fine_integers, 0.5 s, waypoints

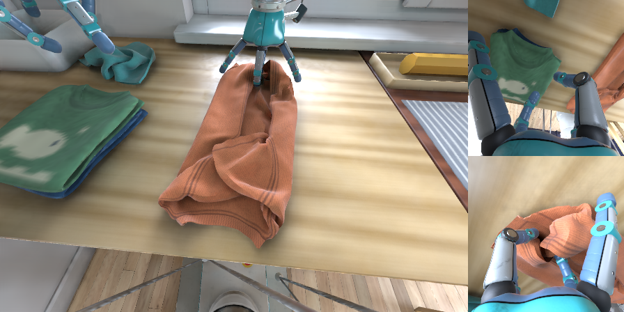R 527 -58 16, -3 0 -100, -98 22 3, 33, tips 0 -24 122, 89 0 114, 0 22 122, -88 0 115. L 409 221 144, -1 0 -100, 82 -57 -1, 36, tips 0 25 123, 96 0 109, 0 -24 123, -93 0 111. Base. Head 0 56. Camera 148 0 240, 56 0 -83, 0 -100 0
52741,-5823,1592,19521,-24352,-309,3265,0,-2420,12240,8862,0,11450,0,2185,12199,-8841,0,11467,40946,22050,14386,-27795,-14438,155,3579,0,2479,12303,9608,0,10857,0,-2440,12324,-9326,0,11117,0,0,0,16,9768

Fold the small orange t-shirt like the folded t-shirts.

52728,-5820,958,19521,-24351,-310,3303,0,-2424,12249,9399,0,11054,0,2227,12211,-9455,0,10968,40945,22051,14386,-27794,-14438,155,3571,0,2487,12302,9627,0,10839,0,-2452,12319,-9640,0,10812,1,0,0,16,9764
